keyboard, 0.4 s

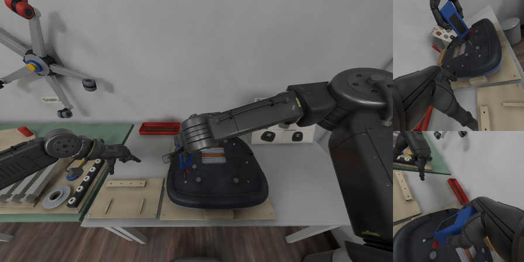R -48 370 286, 1 100 1, -46 0 89, 37, tips 14 13 104, 18 62 106, 3 63 106, -11 63 102, -23 57 92. L -266 433 279, 0 100 0, -85 0 -53, 60, tips 13 10 103, 13 -88 104, 5 -37 63, -9 -34 56, -18 -33 50. Base. Head 0 42. Camera 1443, 0 67 74, 100 0 0

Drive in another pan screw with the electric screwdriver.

R> f21 x15
